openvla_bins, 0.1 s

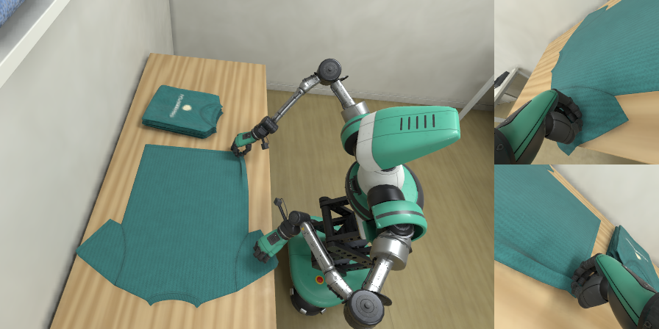R -28 -47 1457, -10 61 79, -99 -6 -8, 0, tips 17 47 118, 21 60 124, 4 61 123, -12 61 122, -28 63 109. L 61 329 1177, -12 61 79, 86 -33 38, 2, tips 16 -44 120, 21 -60 124, 4 -61 124, -12 -63 122, -28 -65 109. Base. Camera 1134, 11 -61 -79

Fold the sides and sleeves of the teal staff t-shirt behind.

127 128 128 128 128 128 0 128 130 127 128 127 127 128 127 128 128 128 128 128 127 128 127 129 127 128 128 128 44 128 128 128 128 128 128 128 128 128 128 129 128 128 129 128 128 128 128
